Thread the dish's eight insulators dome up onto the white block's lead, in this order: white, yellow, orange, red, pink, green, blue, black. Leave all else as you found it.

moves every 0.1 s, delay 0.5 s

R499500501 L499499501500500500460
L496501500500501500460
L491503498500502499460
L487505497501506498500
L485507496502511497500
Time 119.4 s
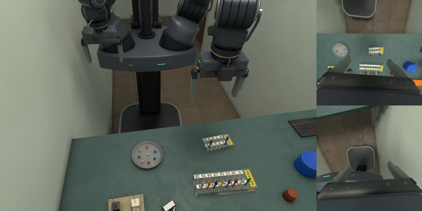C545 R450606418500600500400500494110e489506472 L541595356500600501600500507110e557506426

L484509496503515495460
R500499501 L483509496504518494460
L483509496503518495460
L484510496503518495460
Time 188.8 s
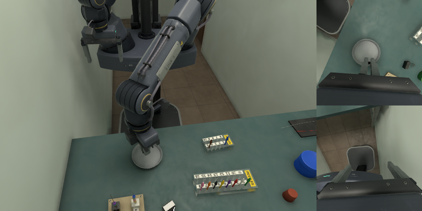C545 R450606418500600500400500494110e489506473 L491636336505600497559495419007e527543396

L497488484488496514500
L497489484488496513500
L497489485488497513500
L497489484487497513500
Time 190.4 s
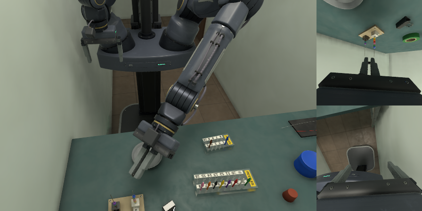C545 R450605418500600500400500494110e489506473 L486619306447549431578497438007e557544397

Le501505499
hold
hold
hold
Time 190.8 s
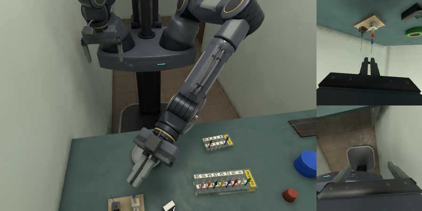C545 R450606418500600500400500494110e489505473 L485618301445535424581500441007e561553395

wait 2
L499499501
hold
L499499501
hold
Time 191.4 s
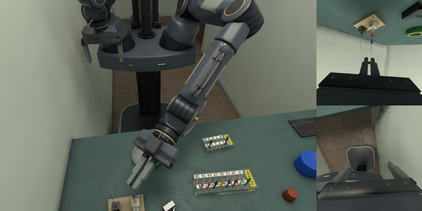C545 R450605418500600500400500494110e489506473 L485619300444534424581500441007e561555394

hold
L500507500
L501514499
L501514500
L500509501
L500507501
L500506501
L500509501502500498500
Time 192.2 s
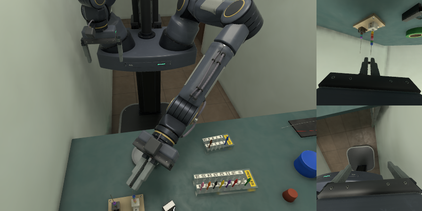C545 R450605418500600500400500494110e489506473 L485621300444534424581500441007e561556394

L499513502505500496500
L499511502506500496500
L499508502505500496500
L500505502
